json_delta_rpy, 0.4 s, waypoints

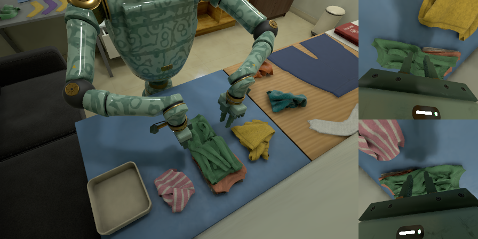R 504 -95 114, 15 13 -98, -99 3 -15, 29. L 498 113 113, 15 -14 -98, 99 1 15, 29. Base. Camera 773 -265 746, -49 27 -83, 45 89 2

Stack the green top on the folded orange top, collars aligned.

{"right": {"position": {"x": -66.8, "y": 18.6, "z": -4.8}, "rotation": {"roll": 1.3, "pitch": 2.8, "yaw": 0.6}}, "left": {"position": {"x": -65.5, "y": -16.0, "z": -4.3}, "rotation": {"roll": -1.5, "pitch": 3.2, "yaw": -0.4}}}
